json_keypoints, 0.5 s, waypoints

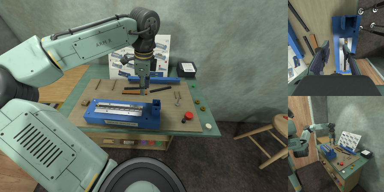R 601 -13 186, 0 1 -100, -98 19 0, 39. Base. Camera 236 -3 520, 69 -2 -73, -4 -100 0
{"arm": {"points": [600.6, -14.5, 306.4, 629.8, -19.0, 186.4, 571.7, -7.6, 186.5]}, "base": [0.0, 0.0, 0.000]}

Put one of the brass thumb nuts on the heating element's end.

{"arm": {"points": [625.6, -154.8, 276.4, 654.5, -161.5, 156.5, 597.1, -147.1, 156.4]}, "base": [-0.3, 0.1, 0.000]}
